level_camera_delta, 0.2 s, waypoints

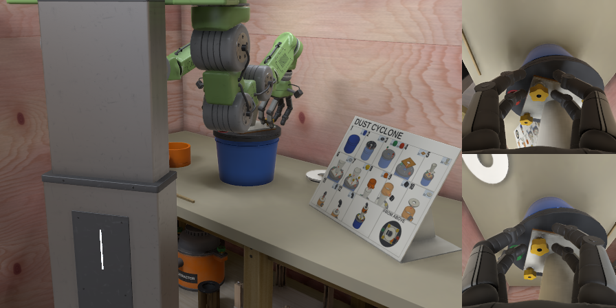R 143 385 1818, -15 98 14, -69 0 -72, 41, tips 18 -29 147, 18 28 146, -18 29 146, -18 -29 147. L -32 385 1876, 16 98 -14, 67 -1 74, 41, tips 18 29 146, 18 -28 147, -18 -29 146, -18 28 146. Base. Camera 594, 0 27 96, 100 0 0

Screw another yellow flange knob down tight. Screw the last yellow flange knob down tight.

R505500506500449500502t500499500i500501500m500501500r500499500 L496500493500451500502t500501500i500499500m500499500r500501500 B500500500
